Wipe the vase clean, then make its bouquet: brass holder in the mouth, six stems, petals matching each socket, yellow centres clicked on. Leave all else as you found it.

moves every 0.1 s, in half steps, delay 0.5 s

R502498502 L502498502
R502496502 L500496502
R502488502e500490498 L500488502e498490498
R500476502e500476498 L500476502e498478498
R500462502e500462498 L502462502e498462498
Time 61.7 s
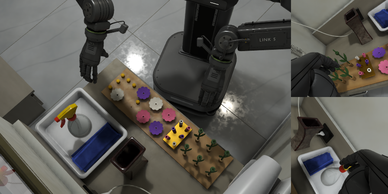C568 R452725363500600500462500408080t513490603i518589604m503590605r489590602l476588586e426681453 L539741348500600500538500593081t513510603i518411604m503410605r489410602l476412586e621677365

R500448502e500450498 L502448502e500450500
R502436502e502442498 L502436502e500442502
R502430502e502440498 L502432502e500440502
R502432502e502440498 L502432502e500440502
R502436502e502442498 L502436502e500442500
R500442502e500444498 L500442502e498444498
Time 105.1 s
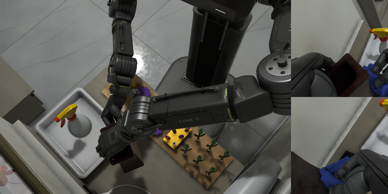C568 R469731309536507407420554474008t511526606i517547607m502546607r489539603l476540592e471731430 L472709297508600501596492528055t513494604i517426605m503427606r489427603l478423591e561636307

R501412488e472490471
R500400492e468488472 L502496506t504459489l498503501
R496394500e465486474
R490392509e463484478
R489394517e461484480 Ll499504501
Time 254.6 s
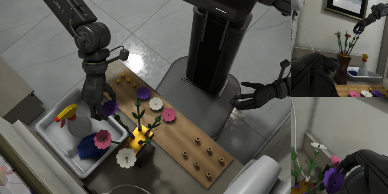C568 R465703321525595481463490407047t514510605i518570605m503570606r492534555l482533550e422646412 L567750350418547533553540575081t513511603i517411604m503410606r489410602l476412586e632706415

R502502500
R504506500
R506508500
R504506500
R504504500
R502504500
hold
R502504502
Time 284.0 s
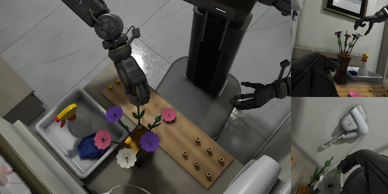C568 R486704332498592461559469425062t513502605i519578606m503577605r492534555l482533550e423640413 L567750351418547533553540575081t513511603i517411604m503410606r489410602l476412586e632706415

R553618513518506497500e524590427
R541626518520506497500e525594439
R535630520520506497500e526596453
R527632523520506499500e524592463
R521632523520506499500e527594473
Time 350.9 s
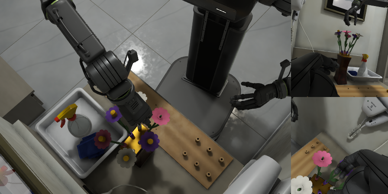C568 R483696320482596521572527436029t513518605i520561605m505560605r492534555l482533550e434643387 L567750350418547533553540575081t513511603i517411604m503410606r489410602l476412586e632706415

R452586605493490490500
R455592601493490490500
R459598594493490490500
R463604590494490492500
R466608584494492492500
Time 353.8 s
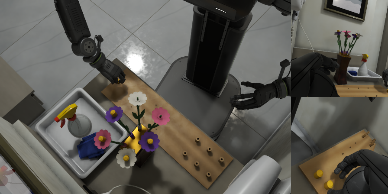C568 R456781382500600500587500452029t513518605i520561605m505560605r492534555l482533550e423683439 L567750351418547533553540575081t513511603i517411604m503410606r489410602l476412586e632706415

hold
R502514502
R500528502
R500536502
R500534500
R502524500
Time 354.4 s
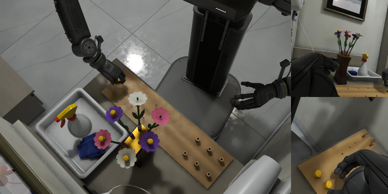C568 R457781382500600500587500451029t513518605i520561605m505560605r492534555l482533550e423683439 L567750351418547533553540575081t513511603i517411604m503410606r489410602l476412586e632706415

hold
hold
hold
hold
Rt499503500i499498500m499498500
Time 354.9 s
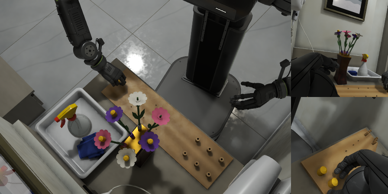C568 R457787382500600500588500452029t513518605i520561605m505560605r492534555l482533550e425687437 L567750351418547533553540575081t513511603i517411604m503410606r489410602l476412586e632706415

Rt500509499i499496499m499496499
Ri500496499m499496499
Rt501508499i500496499m499496499
Rt501508498i500496499m500496498
Rt501508498i499496499m500496498
Rt501507498i499496499m500496498
Rt501506499i500496499m500496499
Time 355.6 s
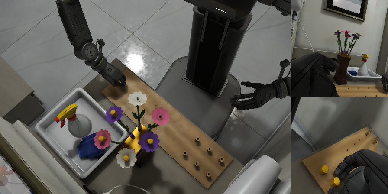C568 R457787382500600500587500452019t513525604i519557605m504557604r492534555l482533550e425687437 L567750351418547533553540575081t513511603i517411604m503410606r489410602l476412586e632706415

Rt500507498m500496498
Rt500508498i500496499m500496498
Rt500508497
hold
hold
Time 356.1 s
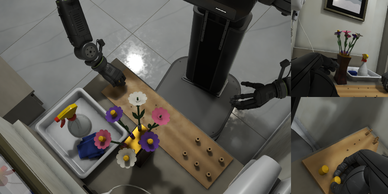C568 R457787382500600500587500452009t514531603i519554604m503552602r492534555l482533550e425687437 L567750351418547533553540575081t513511603i517411604m503410606r489410602l476412586e632706415

R502476500
R504450498498500500500e487462511
R509418489496502500500
R515394481494502498500
R521378473494504498500
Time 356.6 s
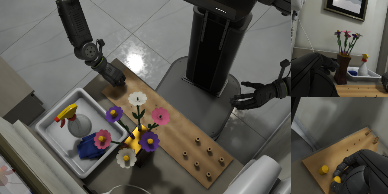C568 R457787382500600500587500452007t514532603i519553604m503551602r492534555l482533550e425687437 L567750351418547533553540575081t513511603i517411604m503410606r489410602l476412586e632706415

R524372469492504498500
R528368464490504499500
R528368460490504499500
R530368458488504499500
R532370456488506499500e497460516
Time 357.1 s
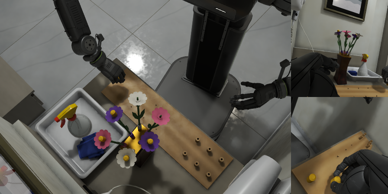C568 R458772379500600497587499451007t514532603i519553604m503551602r492534555l482533550e422678441 L567750351418547533553540575081t513511603i517411604m503410606r489410602l476412586e632706415

R534372452488506497500e496464506
R533374450488506497500e496466496
R535376448488504497500
R537376446488504499500
R541380442488504499500
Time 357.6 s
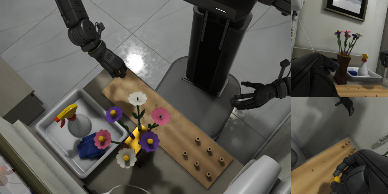C568 R463748372500600491586495449007t514532603i519553604m503551602r492534555l482533550e421670446 L567750351418547533553540575081t513511603i517411604m503410606r489410602l476412586e632706415

R543382438488506499500
R544388430488506499500
R548394423488504499500e492468424
R552410417488504499500e497468410
R553430413490504499500e503470400
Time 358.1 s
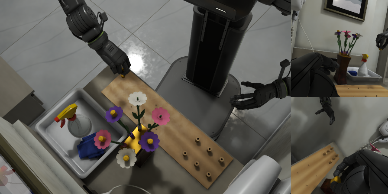C568 R470721360501598482583489446007t514532603i519553604m503551602r492534555l482533550e420662444 L567750351418547533553540575081t513511603i517411604m503410606r489410602l476412586e632706414

R548464417492504498500e505482408
R538494428494502498500e508496419
R523522447e509510439
R512534465e506516462
R505530484496500500500e503512482
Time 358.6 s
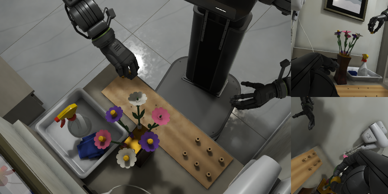C568 R480701344500597474581485444007t514532603i519553604m503551602r492534555l482533550e419656428 L567750351418547533553540575081t513511603i517411604m503410606r489410602l476412586e632706414

R502518494
hold
R500502502
hold
hold
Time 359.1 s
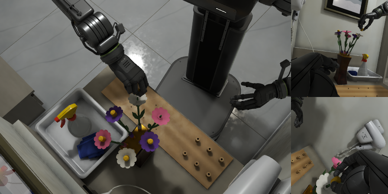C568 R484703333501596472581483444007t514532603i519553604m503551602r492534555l482533550e420657416 L567750350418547533553540575081t513511603i517411604m503410606r489410602l476412586e632706414

hold
hold
hold
R500498504
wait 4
R500502500502500498500
R500504498502498494500
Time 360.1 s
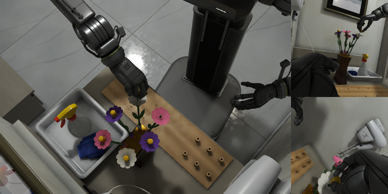C568 R484704333501596471581482444007t514532603i519553604m503551602r492534555l482533550e420657416 L567750350418547533553540575081t513511603i517411604m503410606r489410602l476412586e632706414

R500506498502498492500
R500506498
R500506500
hold
R500504502
R500504500
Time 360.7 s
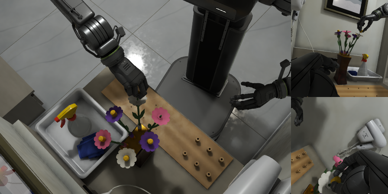C568 R484705333502596472581481444007t514532603i519553604m503551602r492534555l482533550e420658416 L567750350418547533553540575081t513511603i517411604m503410606r489410602l476412586e632706414

R500504500
R502504500
R502504500
R502504500
R500506498
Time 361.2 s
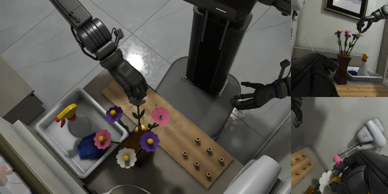C568 R484706333504596472581480444007t514532603i519553604m503551602r492534555l482533550e420659416 L567750350418547533553540575081t513511603i517411604m503410606r489410602l476412586e632706414

R500506498
R500506500
hold
hold
hold
